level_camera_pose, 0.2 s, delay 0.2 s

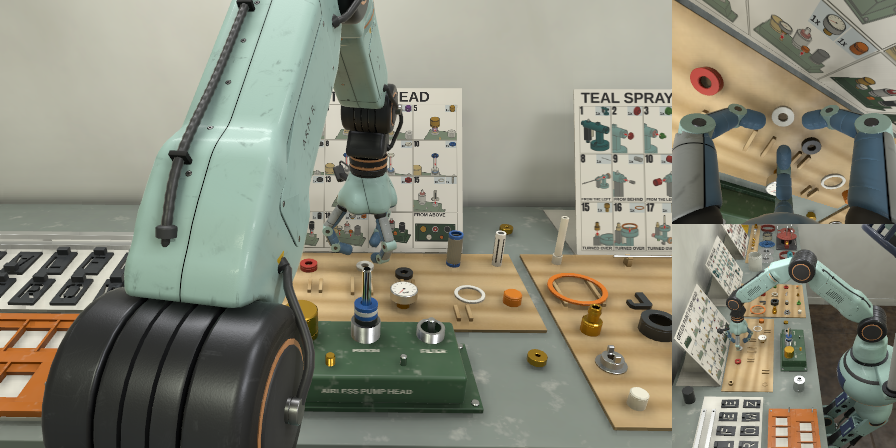R 50 472 824, 0 100 1, 100 0 -1, 44, tips 0 -30 133, 26 15 133, -26 15 133. Base. Camera 501, 0 45 89, 100 0 0
R512618456500600501600500499044t500500500i500500500m500500500 B500500500

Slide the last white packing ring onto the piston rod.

R512622456500600501600500499035t500504500i495497500m504498500
